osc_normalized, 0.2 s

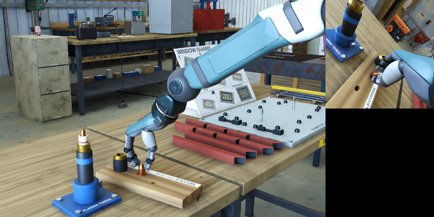R 664 62 52, 0 0 -100, 100 8 0, 22, tips 15 29 124, 21 65 125, 4 68 125. Camera 79 703 420, 61 -75 -25, -78 -63 0

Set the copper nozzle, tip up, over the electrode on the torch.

[-0.001, 0.001, -0.052, 0.000, 0.000, 0.000, 0.50, 0.002, -0.034, 0.005, 0.000, 0.017, 0.006, 0.000, -0.003, 0.006]
